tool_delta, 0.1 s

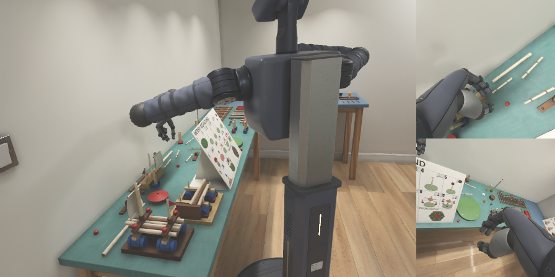R 290 268 1414, 0 100 0, -67 0 74, 18, tips 14 30 125, 24 63 125, 7 63 125, -10 40 66, -21 39 60. L -228 458 1351, 25 97 -7, 93 -26 -26, 18, tips 15 -30 125, 24 -63 126, 7 -64 125, -10 -40 66, -22 -39 59. Base. Camera 620, -2 33 94, 100 7 0

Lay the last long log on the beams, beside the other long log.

R501498499500500500501t500500500i500500500m500500500r500500500l500500500 L498501499500500500501t500500500r500500500l500500500 B526500499
